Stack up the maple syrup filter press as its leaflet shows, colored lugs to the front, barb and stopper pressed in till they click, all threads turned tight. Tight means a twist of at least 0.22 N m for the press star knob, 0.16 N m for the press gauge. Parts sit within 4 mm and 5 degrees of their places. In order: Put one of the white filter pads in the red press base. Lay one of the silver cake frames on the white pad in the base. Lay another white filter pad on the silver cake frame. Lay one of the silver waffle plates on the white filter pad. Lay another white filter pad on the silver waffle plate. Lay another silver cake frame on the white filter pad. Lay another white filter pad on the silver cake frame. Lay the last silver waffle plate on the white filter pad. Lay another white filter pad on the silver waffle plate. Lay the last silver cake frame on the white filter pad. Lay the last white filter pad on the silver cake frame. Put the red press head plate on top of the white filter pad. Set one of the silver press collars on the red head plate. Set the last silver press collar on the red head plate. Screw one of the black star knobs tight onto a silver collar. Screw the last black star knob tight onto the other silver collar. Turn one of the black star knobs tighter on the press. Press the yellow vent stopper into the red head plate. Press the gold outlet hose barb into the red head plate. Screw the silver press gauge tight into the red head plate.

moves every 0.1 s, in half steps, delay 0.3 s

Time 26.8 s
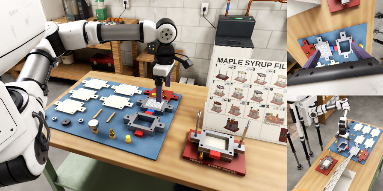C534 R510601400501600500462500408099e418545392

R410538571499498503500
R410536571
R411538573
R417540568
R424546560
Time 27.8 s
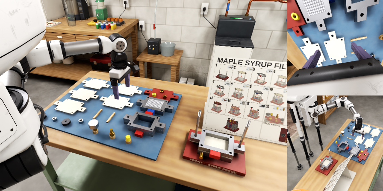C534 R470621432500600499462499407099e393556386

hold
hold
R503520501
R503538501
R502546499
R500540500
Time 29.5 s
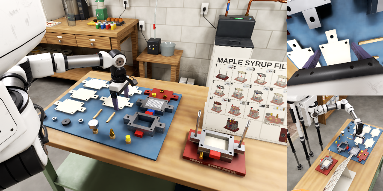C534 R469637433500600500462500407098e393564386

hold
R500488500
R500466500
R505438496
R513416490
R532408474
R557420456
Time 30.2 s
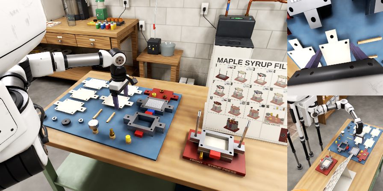C534 R469634433500600500462500407089e393563386

R576436440e535474512
R584450434e543478515
R587456430
R588456430
R588456430499502498500
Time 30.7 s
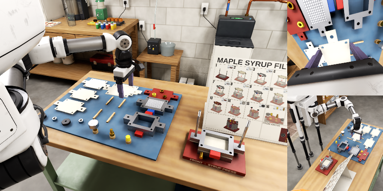C534 R479614425500600500462500407089e397553387

R587456431
R587456430
R588458430
R588460430
R588464430
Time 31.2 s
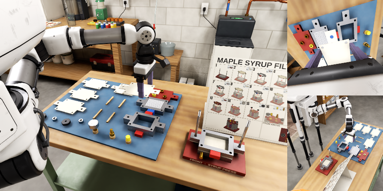C534 R500603408500600500462500408089e412546391

R590468429
R592474428
R592480428
R593488425501500497500
R593494425
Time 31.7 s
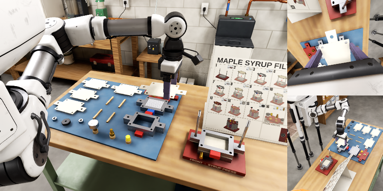C534 R522594390499600500462499408089e433540392

R593498425
R589498427
R587500431
R574504441
R559510452
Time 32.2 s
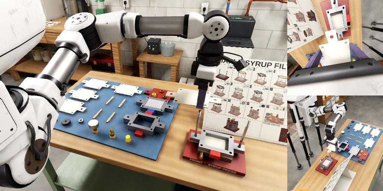C534 R546591372500600500462500408089e457537388

R540518468
R526526479
R515524489
R506514495
hold
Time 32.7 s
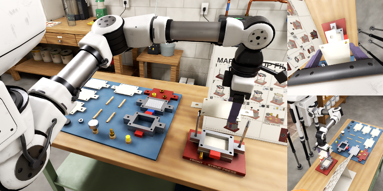C534 R563593358500600500462500408089e476538381

hold
hold
R500504500502500504500
R500508500503500507500
R500508500
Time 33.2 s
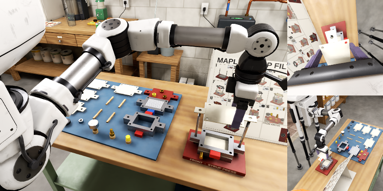C534 R565596356500600500462500408089e478540380

R498506501
R498508501
R500508500
hold
hold
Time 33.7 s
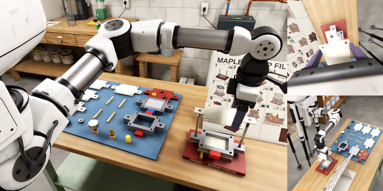C534 R564597356497600502462500408089e479540379

hold
R500518500
R500540500501500502500
R500564500
R502576499500500500500
R500584500
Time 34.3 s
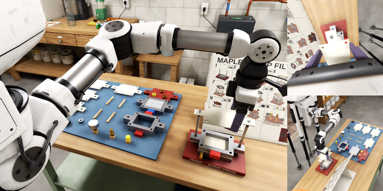C534 R564600356497600502462500408089e479541380

R500580500
R501568502
R500552500
R500536500
R500526500
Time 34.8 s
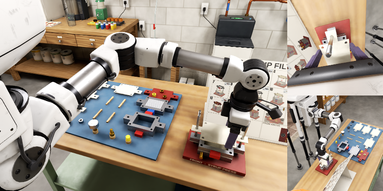C534 R564619356496600502462500408089e481550381

hold
hold
hold
R500502500500500500511
hold
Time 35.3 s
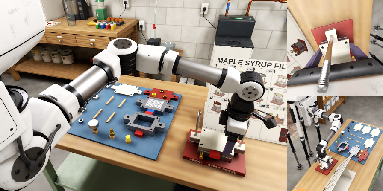C534 R565626356496600501462500408089e482554382

hold
hold
R500488500
R500468500
R500440500
R500416500
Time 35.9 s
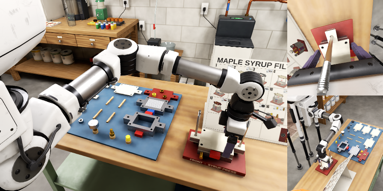C534 R565627356496600501462500408100e482554382

R498398501
R497388504
R486394518
R470408539
R452436562
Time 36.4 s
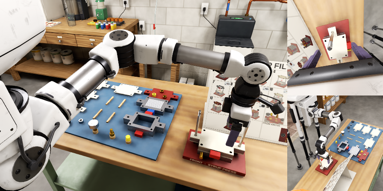C534 R564611356497600501462500408100e480546381

R440468579499500498500
R432496590
R431510592
R430518590
R432524590500500500500
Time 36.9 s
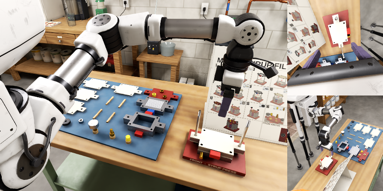C534 R556591367497600501462500408100e469537384

R433532587
R434538586499498498500
R434544586
R435548583
R438554580
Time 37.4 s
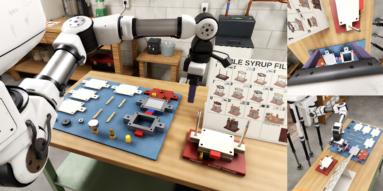C534 R539596390498600501462500408100e450540391

R440556579499500498500
R445558575
R449560566
R463558548
R478550528
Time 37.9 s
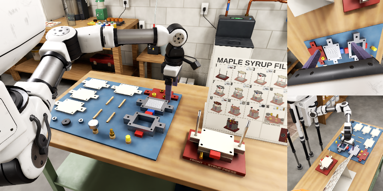C534 R523608411500600500462500407100e435548394

R492532511
R497516504
hold
R500500500
hold
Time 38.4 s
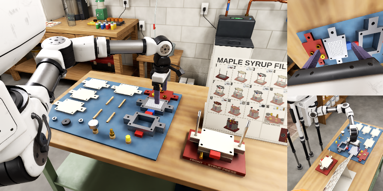C534 R515621421500600500462500407100e429555395

R502502499
R502520499
R502542499
R502550499
R502546499500502500500
R500538500
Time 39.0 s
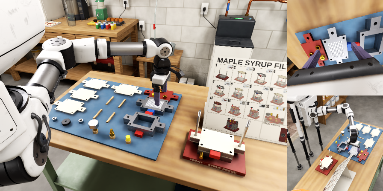C534 R515625421500600500463500407100e429557396

R500534500
R500522500
hold
hold
R500498500
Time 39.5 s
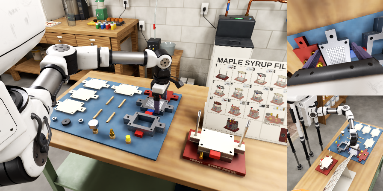C534 R515634421500600500462500408100e430561396

hold
hold
R500500500500500500478
hold
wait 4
R500496500
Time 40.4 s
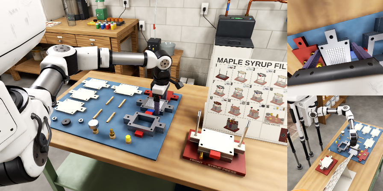C534 R515635421500600500462500408090e430562396

R500478500
R502452499
R506420493
R512400483
R524396467
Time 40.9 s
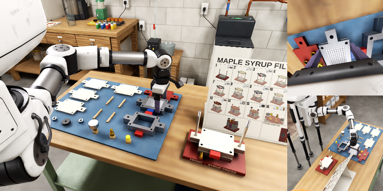C534 R515633421500600500462500408089e430561396

R539402451
R550410437
R554416431
R555426423
R560434421
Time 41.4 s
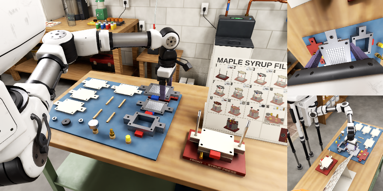C534 R521609414500600500462500408089e432550395

R565444417
R567456413
R568470409
R571480407
R571490407
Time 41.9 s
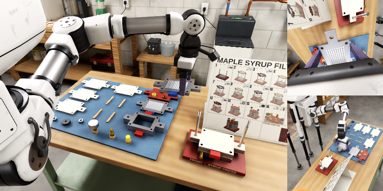C534 R536593394500600500462500408089e444540391

R571496407
R568498409
R562498416
R550504432
R539512451
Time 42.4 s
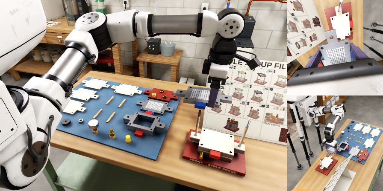C534 R553590371500600500462500408089e463536386

R525520468
R515524480
R506518490
hold
hold
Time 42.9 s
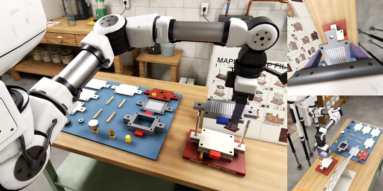C534 R564593357500600500462500408089e477537380

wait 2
R500500500502500504500
R500504500503500507500
R500506500503500507500
R500506500
R497506499
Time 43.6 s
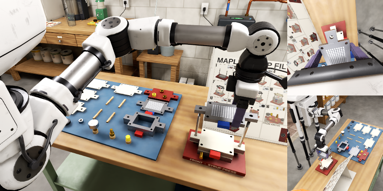C534 R564595356499600500462500408089e478539380

R497504499
R500502500
hold
R500498500
hold
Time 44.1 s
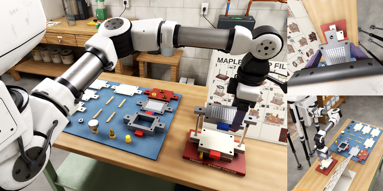C534 R564597356496600502462500408089e479539379

hold
hold
R500516500
R500538500
R500562500
R500572500
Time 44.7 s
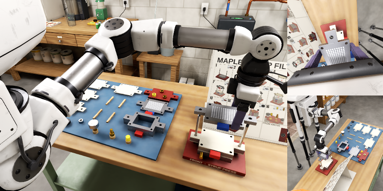C534 R564597356496600502462500408089e480539379

R498578501
R500576500
R500564500
R500550500
R498534501
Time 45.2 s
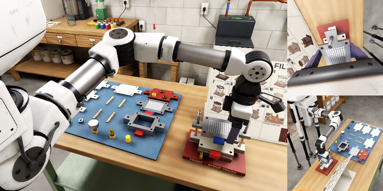C534 R564614356496600502462500408089e480546381

R500522500
R500510500
hold
R500500500499500498500
R500500500
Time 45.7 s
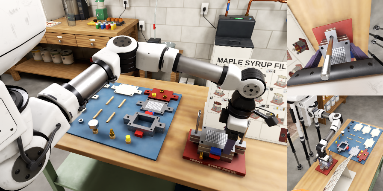C534 R564625356495600502462500408089e482552381

hold
R500502500499500498510
hold
hold
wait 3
R500488500
